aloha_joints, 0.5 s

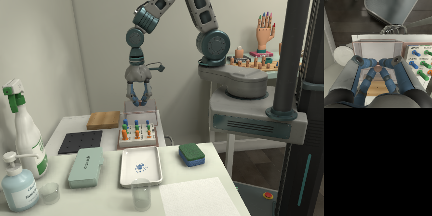R joints 25 -54 14 129 0 37 -45, 474 74 88, 0 0 -100, 28 96 0, 17, tips 0 -17 156, 17 0 157, 0 19 157, -19 0 157. Torso joints 498. Base. Camera -20 951 485, 38 -84 -40, -92 -39 -4
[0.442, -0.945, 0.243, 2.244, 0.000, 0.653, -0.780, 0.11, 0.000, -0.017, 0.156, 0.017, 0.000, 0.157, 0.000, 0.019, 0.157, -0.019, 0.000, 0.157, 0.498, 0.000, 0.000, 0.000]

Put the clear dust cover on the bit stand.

[0.431, -0.942, 0.102, 2.199, 0.002, 0.839, -0.773, 0.01, 0.000, -0.001, 0.147, -0.011, 0.000, 0.139, 0.000, -0.009, 0.140, 0.007, 0.000, 0.141, 0.498, 0.000, 0.000, 0.000]
